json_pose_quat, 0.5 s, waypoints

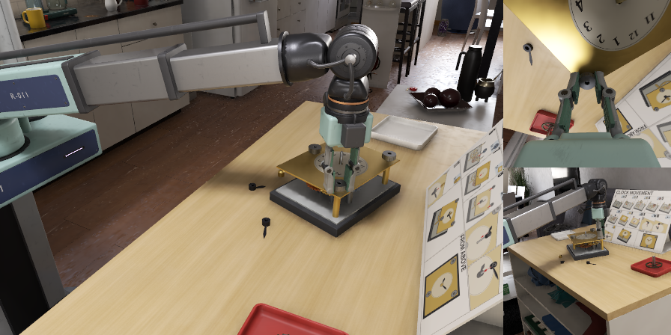R 813 173 99, 0 0 -100, 79 62 0, 23. Base. Camera 996 -444 489, -44 75 -50, 87 50 -1
{"arm": {"position": [0.813, 0.173, 0.099], "rotation": [0.002, -0.437, -0.899, 0.001], "gripper": 0.023}, "base": [0.000, 0.000, 0.000]}

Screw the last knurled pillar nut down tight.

{"arm": {"rotation": [0.002, -0.661, -0.750, 0.000], "gripper": 0.000}}
